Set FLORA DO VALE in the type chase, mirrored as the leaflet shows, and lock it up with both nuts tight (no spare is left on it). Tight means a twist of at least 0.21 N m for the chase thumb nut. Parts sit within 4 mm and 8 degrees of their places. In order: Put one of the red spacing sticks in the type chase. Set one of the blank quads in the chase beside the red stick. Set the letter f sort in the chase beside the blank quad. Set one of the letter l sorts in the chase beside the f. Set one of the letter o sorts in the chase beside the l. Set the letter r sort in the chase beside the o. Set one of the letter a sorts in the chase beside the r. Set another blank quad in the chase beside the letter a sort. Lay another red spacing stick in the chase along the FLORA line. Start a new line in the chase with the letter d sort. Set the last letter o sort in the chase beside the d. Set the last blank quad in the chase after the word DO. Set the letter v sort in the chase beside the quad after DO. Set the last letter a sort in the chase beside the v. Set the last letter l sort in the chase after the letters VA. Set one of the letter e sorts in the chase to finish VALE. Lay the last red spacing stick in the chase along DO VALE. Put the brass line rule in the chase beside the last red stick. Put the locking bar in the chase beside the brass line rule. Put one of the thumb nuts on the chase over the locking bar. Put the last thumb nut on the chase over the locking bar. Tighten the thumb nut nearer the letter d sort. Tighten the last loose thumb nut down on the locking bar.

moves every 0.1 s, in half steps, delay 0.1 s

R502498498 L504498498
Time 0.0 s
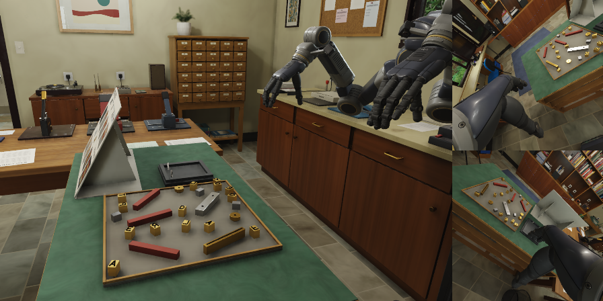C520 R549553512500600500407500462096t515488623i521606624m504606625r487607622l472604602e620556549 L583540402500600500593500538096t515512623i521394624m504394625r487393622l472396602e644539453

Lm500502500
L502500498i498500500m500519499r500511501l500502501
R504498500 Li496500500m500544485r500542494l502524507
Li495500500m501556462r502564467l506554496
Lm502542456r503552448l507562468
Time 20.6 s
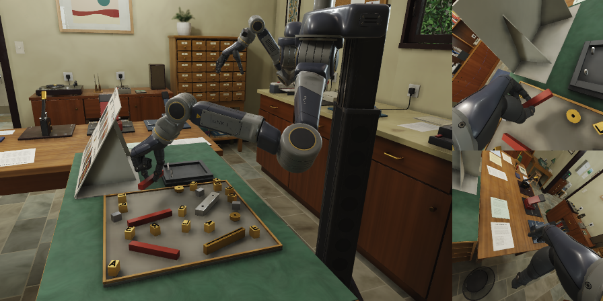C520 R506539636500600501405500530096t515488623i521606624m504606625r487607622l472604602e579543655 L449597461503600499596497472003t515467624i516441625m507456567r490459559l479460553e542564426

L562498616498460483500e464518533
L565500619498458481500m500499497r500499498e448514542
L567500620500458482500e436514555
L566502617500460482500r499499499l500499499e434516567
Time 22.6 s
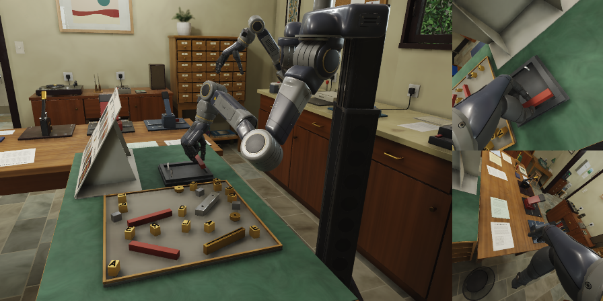C520 R506539636500600500405500530096t515488623i521606624m504606625r487607622l472604602e579543655 L478604513526596513591471530003t515467624i516441625m507455563r490458556l478459551e525574451

L504518499
L501510494
L502504492
L504500493
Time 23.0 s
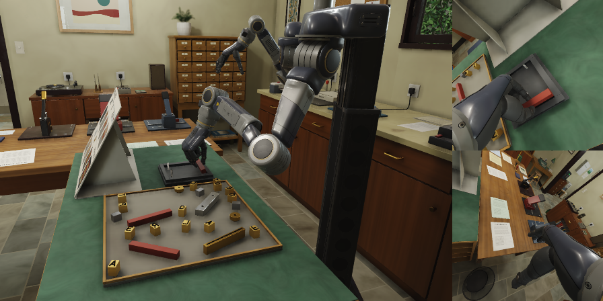C520 R506539636500600500405500530096t515488623i521606624m504606625r487607622l472604602e579543655 L478607512525596515591471529003t515467624i516441625m507455563r490458556l478459551e530577450

L506500493498498500500
L503504497493498496500
L502506500489500495500
L502508500490500498500
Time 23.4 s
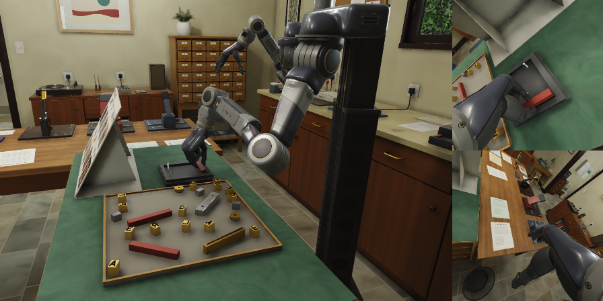C520 R506539636500600500405500530096t515488623i521606624m504606625r487607622l472604602e579543655 L478608512527596512591471531003t516467624i516441625m507455563r490458556l478459551e529577450

L502508500496500499500
L502504500
L502502498
hold
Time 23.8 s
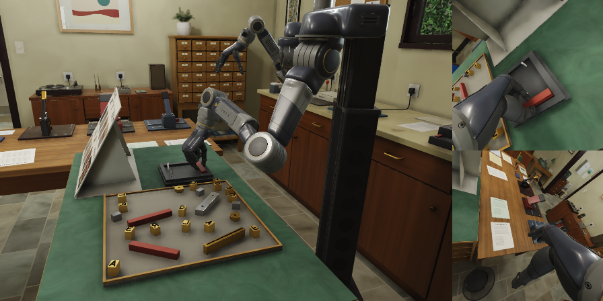C520 R506539636500600500405500530096t515488623i521606624m504606625r487607622l472604602e579543655 L478609512527596509590471531004t516467624i516441625m507455563r490458556l478459551e527576452

hold
hold
Lt500493498i501507498
Lt501500500i500501500
Lt500502500i500499500
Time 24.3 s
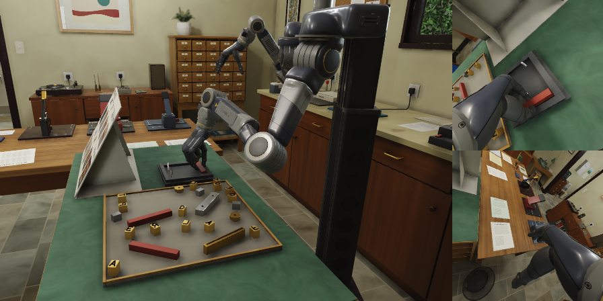C520 R506539636500600500405500530096t515488623i521606624m504606625r487607622l472604602e579543655 L478609512527596509590471531004t516467624i516441626m507455563r490458556l478459551e528576451

Lt500503500i500497500
L500498498t500503500i500496500
L500496498t500507500i500491500m500500502r500501502l500501501
L502490498i499493500m500503504r501503503l501503503
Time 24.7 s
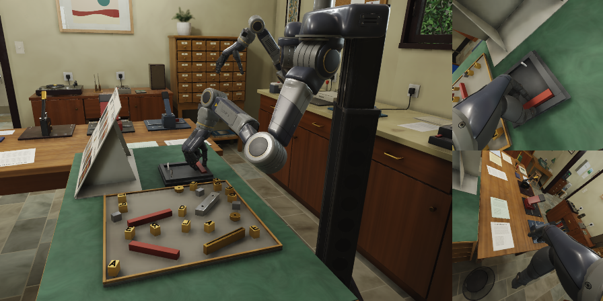C520 R506539636500600500405500530096t515488623i521606624m504606625r487607622l472604602e579543655 L478609512527596509590471531009t516471624i516437626m507455563r490458556l478459551e527576451

L502480498t499504500m500500505r500501506l501502505
L500460498m500500506l501501503e478484497
L502444492500498502500m499500506r500501503l500500502e472480496
L505452470499490506500m499500505r500500502l500499503e492490488
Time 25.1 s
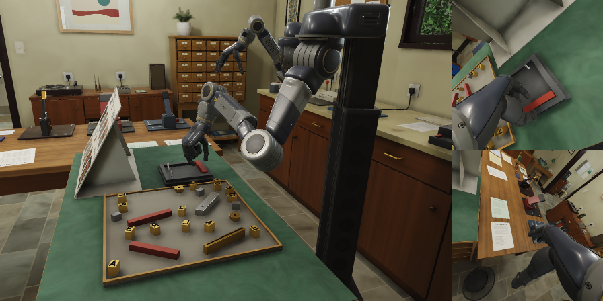C520 R506539636500600500405500530096t515488623i521606624m504606625r487607622l472604602e579543655 L478603512527596509591472531017t515476624i515431626m507456569r490460562l479461555e525574451

L509470441496480509500m500501503r500500502e522502476
L511484404493468515500m500500502r500500502e553512463
L513494378490460518500m500500502r500500502l500500502e578516456
L515500368487456520500r500500502e586514456
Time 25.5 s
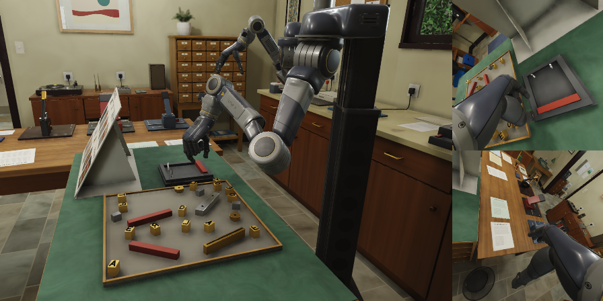C520 R506539636500600500405500530096t515488623i521606624m504606625r487607622l472604602e579543655 L479597496516598509585481549017t515476624i515431626m506457573r490460564l478460558e530575446

L514506372486454517500e582508463
L512522392487462513500l501501500e576506474
L509534416487470511500e566504482
L507532450490482506500
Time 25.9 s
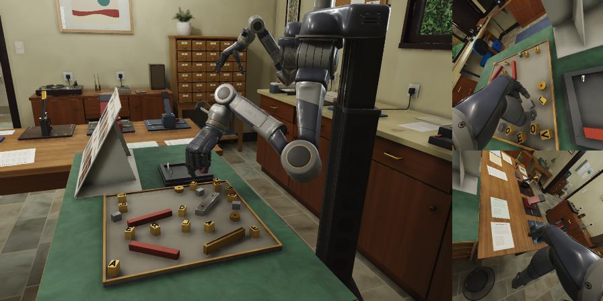C520 R506539636500600500405500530096t515488623i521606624m504606625r487607622l472604602e579543655 L481600471502600503567496574017t515476624i515431626m506457574r490460566l479461559e548577438

L504520480
L501510494498498500500
hold
hold
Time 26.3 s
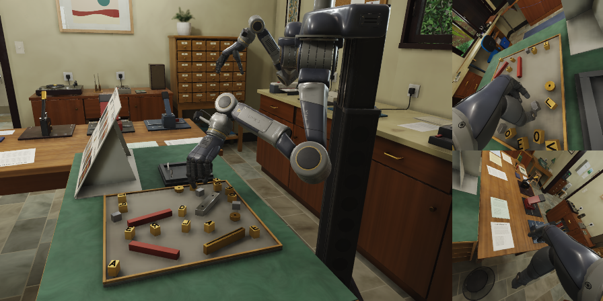C520 R506539636500600500405500530096t515488623i521606624m504606625r487607622l472604602e579543655 L482604466500600500563500578017t515476624i515431626m506457574r490460566l479461559e554577437

hold
L502504498
L502512498
L504522499500500502500
L504528499
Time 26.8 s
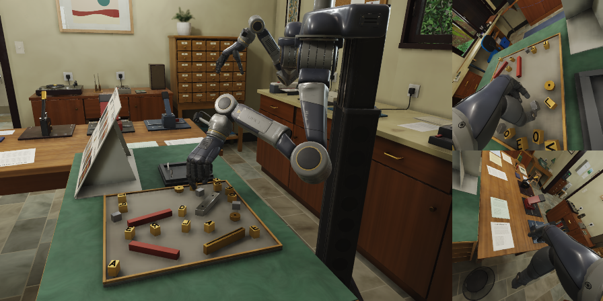C520 R506539636500600500405500530096t515488623i521606624m504606625r487607622l472604602e579543655 L482605466500600500563500578017t515476624i515431626m506457574r490460566l479461559e555577437

L502522498
L502512498
hold
hold
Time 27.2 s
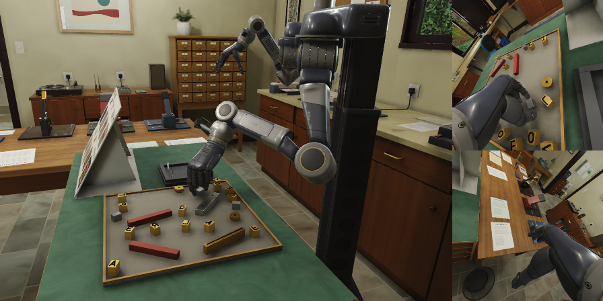C520 R506539636500600500405500530096t515488623i521606624m504606625r487607622l472604602e579543655 L482610466500600500563501578017t515476624i515431626m506457574r490460566l479461559e557578437

hold
Lt500495500i500507500
hold
Lt500495500i501507500
Lt500495500i501507500
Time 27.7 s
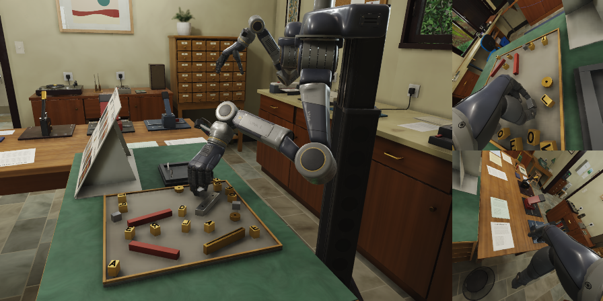C520 R506539636500600500405500530096t515488623i521606624m504606625r487607622l472604602e579543655 L482610466500600500563501578010t515472625i515436626m506457574r490460566l479461559e557578437

Lt500499499i500503499
Lt501494498i501508497m500500499r500500499
Lt501489497i502512496m500500497r500500497l500500498
Lt501484496i502514495l501500497
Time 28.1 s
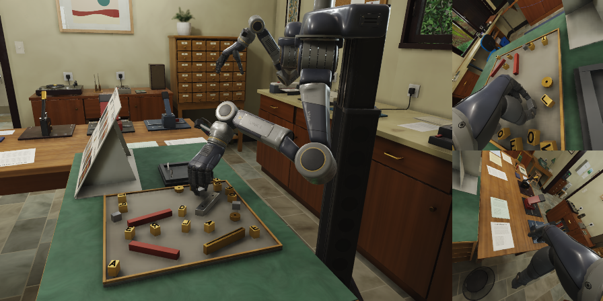C520 R506539636500600500405500530096t515488623i521606624m504606625r487607622l472604602e579543655 L482610466500600500563501578009t515472624i515439625m506457574r490460565l479461559e557578437

L502494498m500500497r500500497
L502486498m500500497r500500497l501499497
L502470500m500500497
L500448500t502485496m500500497r500500497l500500498
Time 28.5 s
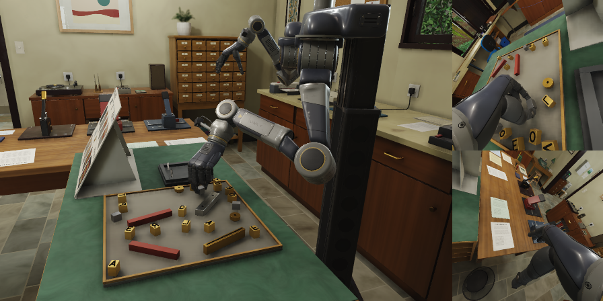C520 R506539636500600500405500530096t515488623i521606624m504606625r487607622l472604602e579543655 L482608466500600499563501578008t515471624i515439625m506456570r490460561l479461555e557578437

L499444512505506497500m500500497r500499497l500500498e464494498
L494456534508516492500e455494500
L488474563514532485500m500500497r500499498l500499498e445492508
L482492596519548478500e429488515
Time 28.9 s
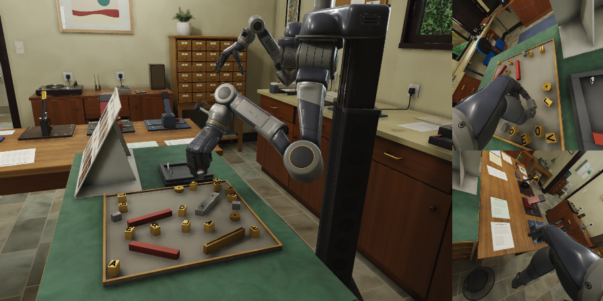C520 R506539636500600500405500530096t515488623i521606624m504606625r487607622l472604602e579543655 L481597471504600504570494572008t515471624i515439625m506456567r490460558l479460553e550577437

L479508612521556472500m500500497r500499498e421486521
L479524612519556469500e426486528
L482526588515544477500m500499498l500499499e443488526
L491514549509524488500r499499499e466492515
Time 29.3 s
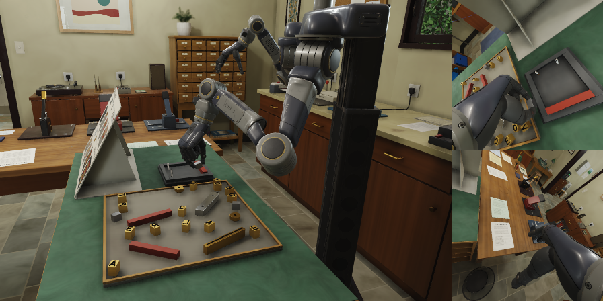C520 R506539636500600500405500530096t515488623i521606624m504606625r487607622l472604602e579543655 L478599493526596511587472541008t515471624i515439625m507456564r490459557l479460552e533574442

L498504520503510495500
hold
L502498498502500500500
hold
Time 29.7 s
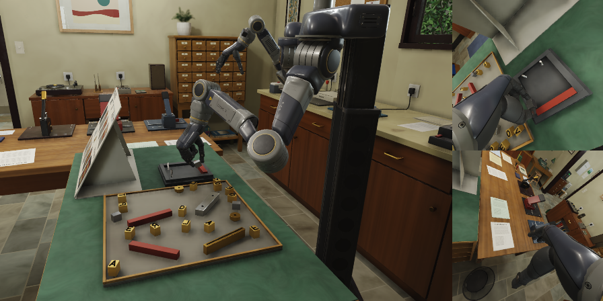C520 R506539636500600500405500530096t515488623i521606624m504606625r487607622l472604602e579543655 L477601500534594511589465529008t515471624i515439625m507455563r490458556l478459551e528573444

L500500498
L500506498
L500512498
L500520498
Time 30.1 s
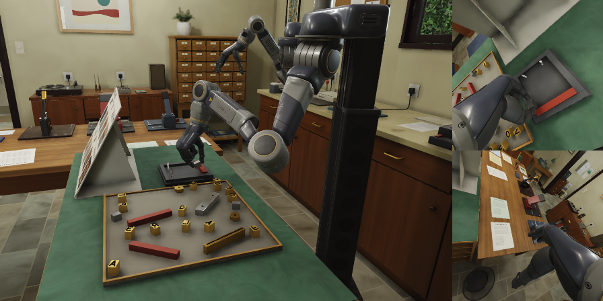C520 R506539636500600500405500530096t515488623i521606624m504606625r487607622l472604602e579543655 L476602500534593511589464529008t515471624i515439625m507455563r490458556l478459551e529573444

L500530498502500500500
L501526496
L503512495
L503504497
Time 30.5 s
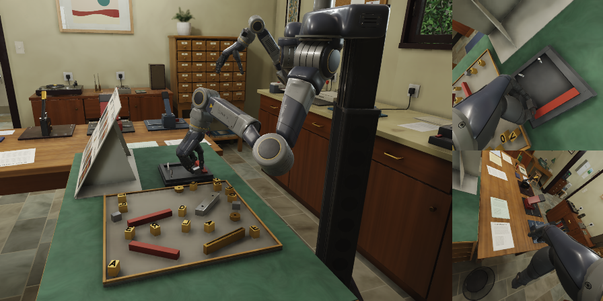C520 R506539636500600500405500530096t515488623i521606624m504606625r487607622l472604602e579543655 L476607500534593512589464529008t515471624i515439625m507455563r490458556l478459551e532575445

L503502497
L503504497
hold
L502500498
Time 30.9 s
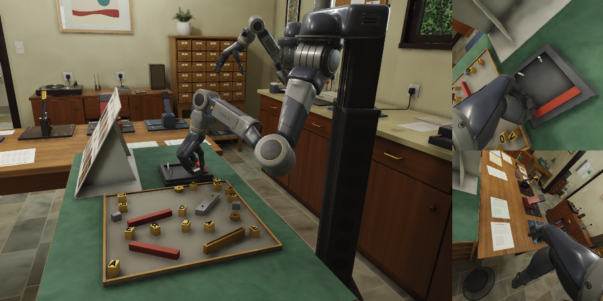C520 R506539636500600500405500530096t515488623i521606624m504606625r487607622l472604602e579543655 L477608499534593512589464529008t515471624i515439625m507455563r490458556l478459551e533576445

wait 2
Lt501489497i501510497r500499500
L503500497t500496499i500504499
Lt500501500i500499500r500501500
L500498498t500502500i500498500r500501500
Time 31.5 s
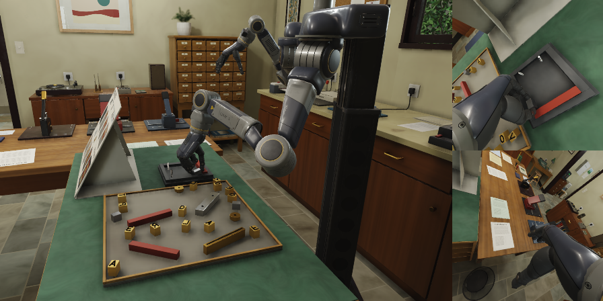C520 R506539636500600500405500530096t515488623i521606624m504606625r487607622l472604602e579543655 L477608499534593512589464529009t515471624i515439625m507455563r490458556l478459551e533576444

Lt500503500i500497500
L502496500t500504500i500496500
L502490500t500504500i500494500m500501505r500501504l500501501
L502478498t500502500m500501504r500501503l501502505
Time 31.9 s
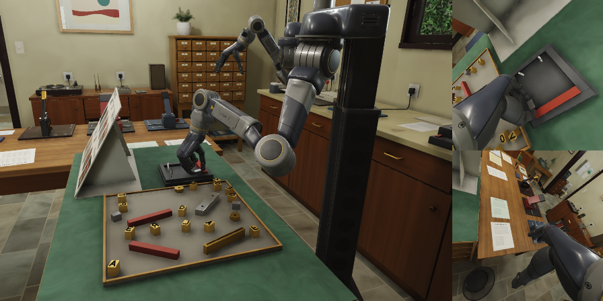C520 R506539636500600500405500530096t515488623i521606624m504606625r487607622l472604602e579543655 L477608499534593512589464529014t515474624i515435626m507455563r490459556l478459551e533576445

L503460497500502500500m500501509r500501507l500501504
L507446489500506500500t500499500l500501503e481480485
L519456463501516504500m500500506r500500504l500500502e515486469
L533476434502528509500r500500502e567504458
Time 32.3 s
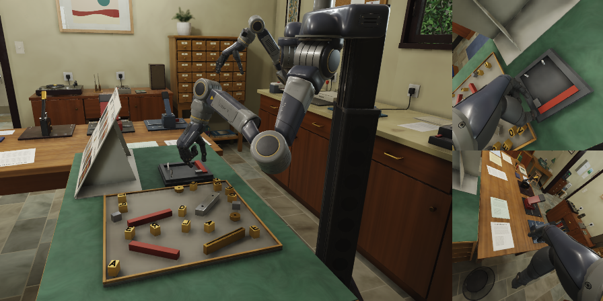C520 R506539636500600500405500530096t515488623i521606624m504606625r487607622l472604602e579543655 L478599497533594511590465525017t515476624i515430626m507457572r490460563l478460556e530573443

L546492412504540511500r500500502l501500502e616532477
L553496401506546512500r500500502e642552516
L554498395506548512500l500500502e638554554
L555500391505550513500l500500502e613540560
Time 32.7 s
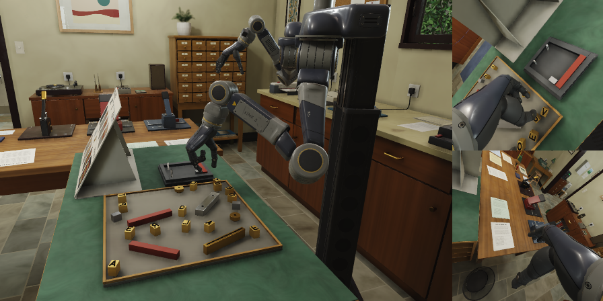C520 R506539636500600500405500530096t515488623i521606624m504606625r487607622l472604602e579543655 L486597480528596506596472500017t515476624i515430626m507457574r490460565l479461558e553579440

L557500386508552512500e587514532
L558500378510556510500
L562500372510558510500e546480476
L562500372512556509500e524478468
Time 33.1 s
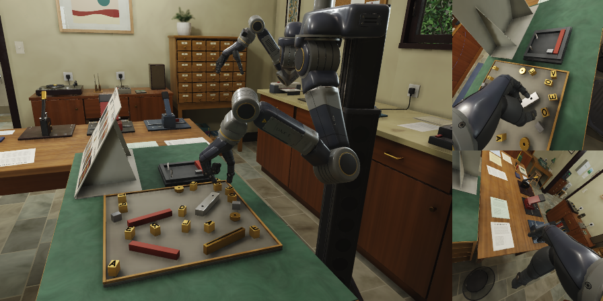C520 R506539636500600500405500530096t515488623i521606624m504606625r487607622l472604602e578543655 L498597456520598502591482461017t515476624i515430626m507457574r490460566l478461559e574583447

L561500374515556507500e511468449
L561500376515558507500e508452430
L554510387513554505500e504446429
L543526407512544503500e501446439
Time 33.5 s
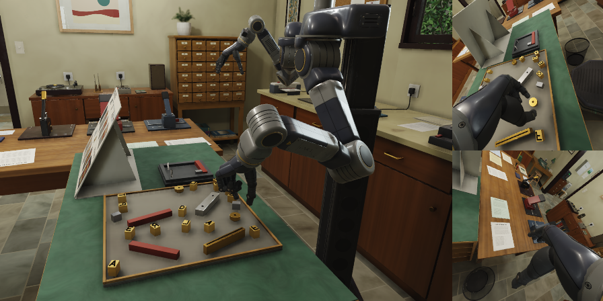C520 R506539636500600500405500530096t515488623i521606624m504606625r487607622l472604602e578543655 L512597425515599506563496422017t515476624i515430626m507457574r490460566l478461560e578576437

L531534435508530502500e499462459
L518528467502516500500e498484481
L508516490
L502506498498502500500
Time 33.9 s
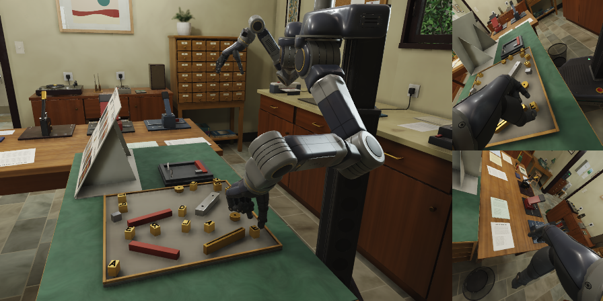C520 R506539636500600501405500530096t515488623i521606624m504606625r487607622l472604602e578543655 L518603413515598509547501412017t515476624i515430626m507457574r490460566l478461560e578568427

hold
hold
hold
Le505494497
Le513484489
